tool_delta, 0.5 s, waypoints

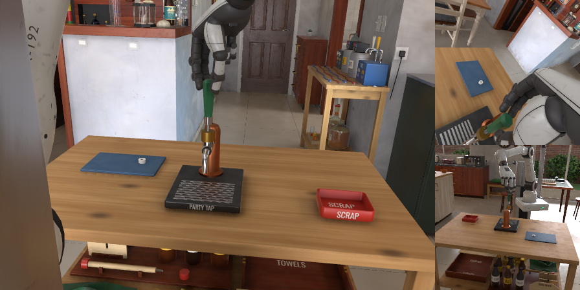R -14 153 837, 0 100 -2, -45 2 89, 34, tips 22 39 176, 33 94 178, 9 94 178, -14 57 94, -30 55 84. Camera 443, 1 34 94, 100 -3 0

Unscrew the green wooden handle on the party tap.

R502501498498499571499t500500500i500499500m500500500r500500500l500500500
